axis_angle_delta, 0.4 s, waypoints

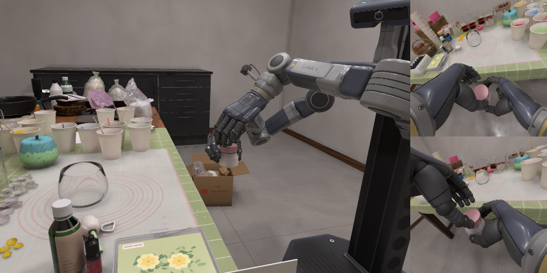R 538 2 39, 4 80 -59, 100 0 7, 47, tips 15 15 124, 24 78 125, 7 78 126, -10 43 56, -22 42 51. L 539 5 100, 14 -26 -96, -91 -40 -2, 56, tips 15 -11 124, 21 -83 125, 4 -82 125, -13 -84 122, -28 -84 109. Camera 805 706 321, -26 -92 -28, -96 26 2

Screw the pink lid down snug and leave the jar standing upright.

right position: 0.0 0.0 0.0; gripper: 3.2; thumb: 0.4 3.5 -1.0; index: -0.2 -1.8 -0.4; middle: 0.0 -1.7 -0.5; ring: 0.0 0.0 0.0; little: 0.0 0.0 0.0
left position: 0.1 0.1 -0.6; rotation: -0.01 -0.02 1.00 19.5; gripper: 5.4; thumb: 0.0 -0.2 0.0; index: 0.0 0.2 0.0; middle: 0.0 0.0 0.0; ring: 0.0 0.2 0.0; little: 0.0 0.0 0.0
